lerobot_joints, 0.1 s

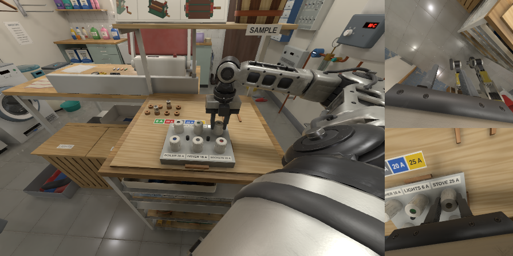R joints 34 87 -31 122 90 -95 76, 330 -378 80, 0 0 -100, -67 -74 0, 36. L joints 115 53 -104 121 -74 88 -132, 363 191 143, 0 0 -100, -32 -95 0, 50. Torso joints 414. Base. Head -40 41. Camera 105 -54 405, 57 -48 -66, -64 -76 0
{"right_j1.pos": 34.3, "right_j2.pos": 86.9, "right_j3.pos": -30.5, "right_j4.pos": 121.8, "right_j5.pos": 89.6, "right_j6.pos": -94.6, "right_j7.pos": 75.6, "right_grip.pos": 33, "left_j1.pos": 115.3, "left_j2.pos": 52.6, "left_j3.pos": -103.9, "left_j4.pos": 121.0, "left_j5.pos": -73.7, "left_j6.pos": 87.9, "left_j7.pos": -132.3, "left_grip.pos": 46, "t1.pos": 413.9, "forward.pos": 0.0, "left.pos": 0.0, "turn_left.pos": 0.0, "pan.pos": -40.2, "tilt.pos": 41.4}

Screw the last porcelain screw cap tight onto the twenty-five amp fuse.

{"right_j1.pos": 33.8, "right_j2.pos": 87.3, "right_j3.pos": -30.4, "right_j4.pos": 121.8, "right_j5.pos": 90.2, "right_j6.pos": -94.2, "right_j7.pos": 104.4, "right_grip.pos": 28, "left_j1.pos": 115.3, "left_j2.pos": 52.6, "left_j3.pos": -103.9, "left_j4.pos": 121.0, "left_j5.pos": -73.7, "left_j6.pos": 87.9, "left_j7.pos": -132.3, "left_grip.pos": 46, "t1.pos": 413.8, "forward.pos": 0.0, "left.pos": 0.0, "turn_left.pos": 0.0, "pan.pos": -40.1, "tilt.pos": 41.4}
